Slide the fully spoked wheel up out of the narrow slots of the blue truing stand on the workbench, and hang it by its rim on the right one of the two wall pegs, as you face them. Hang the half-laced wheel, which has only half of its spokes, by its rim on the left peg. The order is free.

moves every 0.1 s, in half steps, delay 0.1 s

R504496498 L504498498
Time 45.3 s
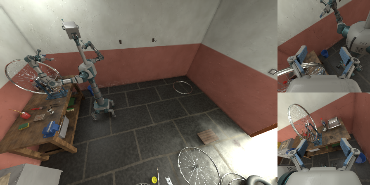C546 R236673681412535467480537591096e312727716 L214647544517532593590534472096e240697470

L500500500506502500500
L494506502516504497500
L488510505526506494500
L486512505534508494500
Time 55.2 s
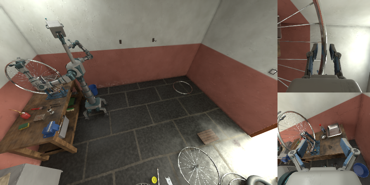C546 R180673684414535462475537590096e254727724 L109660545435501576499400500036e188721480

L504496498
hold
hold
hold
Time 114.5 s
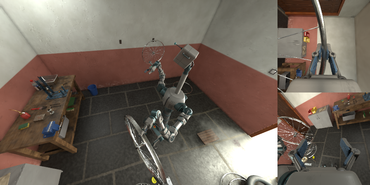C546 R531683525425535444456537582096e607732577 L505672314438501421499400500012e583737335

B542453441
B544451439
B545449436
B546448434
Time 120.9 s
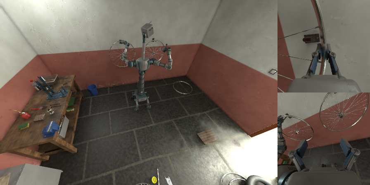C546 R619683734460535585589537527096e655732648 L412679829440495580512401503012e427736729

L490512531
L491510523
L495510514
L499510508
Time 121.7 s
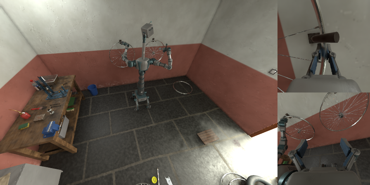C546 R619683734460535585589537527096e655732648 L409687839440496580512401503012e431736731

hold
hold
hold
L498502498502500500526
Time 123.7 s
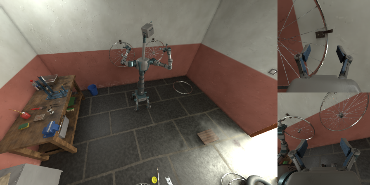C546 R619683734460534585589537527096e655732648 L423693807441494580514401503086e422753721

L508512437
L505508458
L502504476
hold
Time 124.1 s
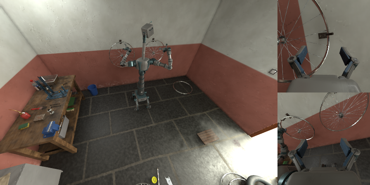C546 R619683734460534585589537527096e655732648 L424696795440495580514401504096e419759716

hold
hold
hold
hold
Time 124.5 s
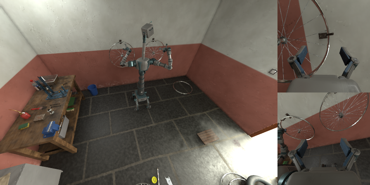C546 R619683734460534585589537527096e655732648 L424696794440495580514401504096e419759716

L498496494
L496496494
hold
L498496496
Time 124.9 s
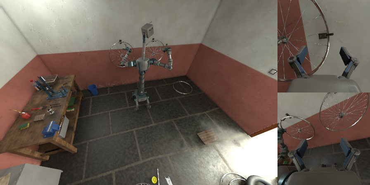C546 R619683734460534585589537527096e655732648 L424696794440495580514401504096e419759716

hold
hold
hold
hold
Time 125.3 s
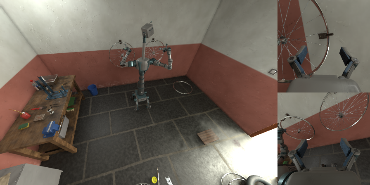C546 R619683734460534585589537527096e655732648 L424696794440495580514401504096e419759716

hold
hold
hold
hold
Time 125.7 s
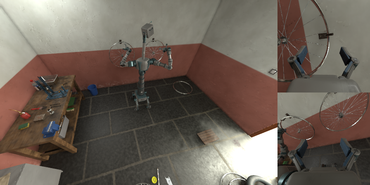C546 R619683734460534585589537527096e655732648 L424696794440495580514401504096e419759716

hold
hold
hold
hold
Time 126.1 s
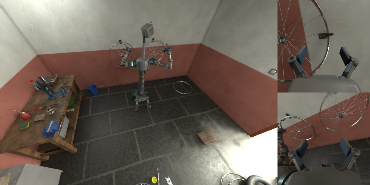C546 R619683734460534585589537527096e655732648 L424696794440495580514401504096e419759716

hold
hold
hold
hold
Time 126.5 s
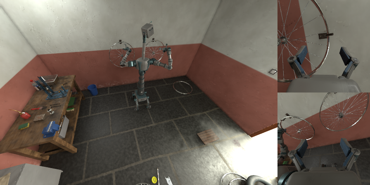C546 R619683734460534585589537527096e655732648 L424696794440495580514401504096e419759716

done
